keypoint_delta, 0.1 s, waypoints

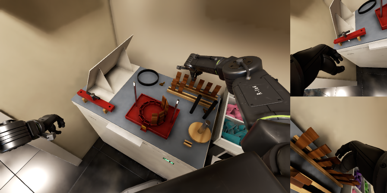R 313 593 607, 21 97 -12, 48 1 88, 27, tips 13 20 105, 20 59 105, 5 60 106, -8 34 55, -18 33 50. L -363 529 232, 0 100 0, 11 0 -99, 14, tips 12 -26 104, 20 -53 105, 6 -53 106, -9 -33 56, -18 -33 50. Base. Head -17 52. Camera 722, 0 79 61, 100 0 0

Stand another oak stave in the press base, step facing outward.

R501526499500501502499501502t500500500m500500500r500500500l500500500 L500500500500500496499500505t500501501m500500500r500500500l499500499 B500500500 E501500
